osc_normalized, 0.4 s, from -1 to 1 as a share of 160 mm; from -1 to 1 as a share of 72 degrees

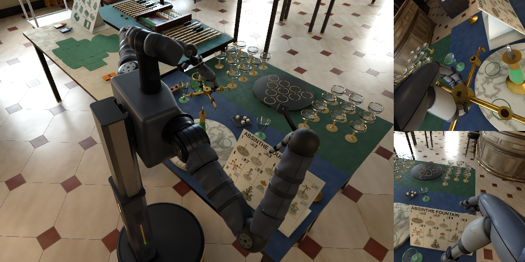R 330 -391 521, -1 50 -87, 100 0 -1, 96, tips 15 -12 123, 21 106 124, 4 106 125, -13 107 122, -28 104 102. L 466 242 289, 1 1 -100, -53 85 0, 34, tips 15 -22 124, 24 -71 125, 6 -72 125, -10 -43 56, -22 -42 51. Base. Camera -268 -760 1193, 40 59 -70, 84 -55 2

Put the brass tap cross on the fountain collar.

[0.000, 0.000, 0.000, 0.000, 0.000, 0.000, -1.00, 0.000, 0.000, 0.000, 0.000, 0.000, 0.000, 0.000, 0.000, 0.000, 0.000, 0.000, 0.000, 0.000, 0.000, 0.000, -0.381, -0.433, 0.235, 0.005, 0.002, -0.193, 0.60, 0.000, 0.000, 0.000, 0.000, 0.000, 0.000, 0.000, 0.000, 0.000, 0.000, 0.000, 0.000, 0.000, 0.000, 0.000, 0.000, 0.000, 0.000]
